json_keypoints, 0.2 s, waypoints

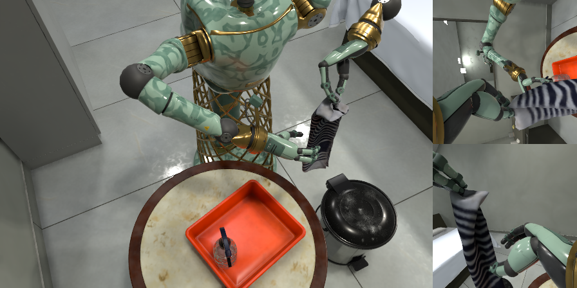R 414 -20 894, -14 87 -47, 98 18 4, 40, tips 13 13 105, 18 66 106, 3 66 105. L 408 23 1027, 65 -30 -70, 29 95 -13, 0, tips 12 -33 105, 17 -42 105, 4 -39 106. Camera 768 -386 1607, -52 20 -83, 42 91 -4
{"right": {"points": [431.1, -124.6, 950.3, 384.4, -25.3, 893.2, 443.7, -14.4, 895.6], "thumb": [12.8, 12.8, 104.6], "index": [17.7, 65.8, 105.7], "middle": [3.5, 65.9, 105.4]}, "left": {"points": [329.3, 58.1, 1110.9, 410.5, 32.1, 1025.8, 404.6, 13.2, 1028.3], "thumb": [12.3, -32.6, 105.4], "index": [16.7, -42.3, 105.4], "middle": [4.0, -39.3, 106.2]}}

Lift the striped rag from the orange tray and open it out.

{"right": {"points": [428.1, -105.7, 939.1, 383.9, -5.8, 882.3, 438.1, 4.2, 884.4], "thumb": [12.8, 17.8, 103.6], "index": [17.7, 61.8, 104.6], "middle": [3.5, 63.9, 104.4]}, "left": {"points": [330.0, 57.5, 1110.7, 411.2, 31.5, 1025.6, 405.3, 12.6, 1028.1], "thumb": [13.5, -47.7, 100.0], "index": [16.4, -32.9, 101.6], "middle": [3.6, -34.4, 103.7]}}
